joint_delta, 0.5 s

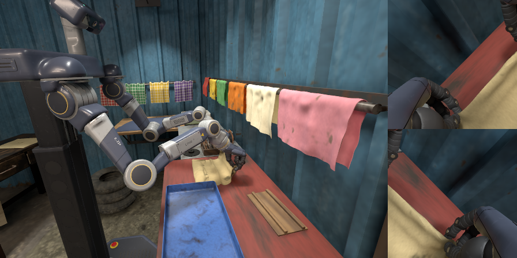R joints 18 42 -47 75 18 -66 19, 622 -95 882, 4 0 -100, 98 20 4, 0, tips 19 51 120, 26 61 126, 4 47 120, -10 43 56, -22 41 51. L joints 7 36 -27 75 11 -69 8, 621 98 883, 4 -1 -100, -98 21 -4, 0, tips 18 -51 120, 25 -60 125, 5 -52 122, -10 -43 56, -22 -42 51. Torso joints 611. Base. Camera 384 -801 1290, 9 95 -29, 99 -11 -5

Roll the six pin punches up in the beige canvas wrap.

R562440476678460435518500t500521488i495481492m500495497r499500500l500500500 L535437477674475434517500t502479488i496518493m500507496r499500500l500500500 B500500500
